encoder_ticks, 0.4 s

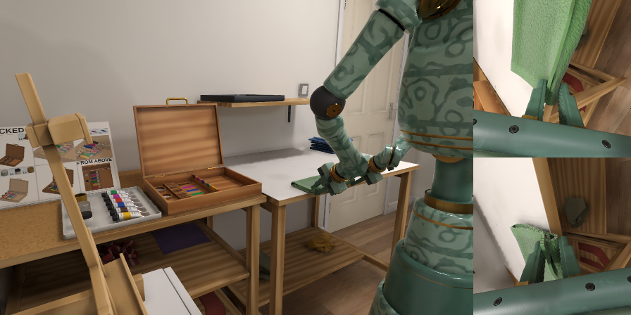R joints 32 16 -100 69 -5 -69 42, 400 -97 17, 75 -1 -66, -66 0 -75, 21. L joints 38 19 -110 72 -1 -69 49, 397 122 16, 74 0 -67, -67 0 -74, 18. Torso joints 533. Base. Camera -347 945 397, 83 -51 -23, -53 -85 0
2413,2235,910,2832,1993,1268,2524,21,2476,2267,799,2866,2033,1261,2608,18,533,0,0,2048

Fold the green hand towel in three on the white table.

2417,2221,907,2795,1986,1295,2526,64,2477,2254,797,2832,2026,1285,2609,67,533,0,0,2048
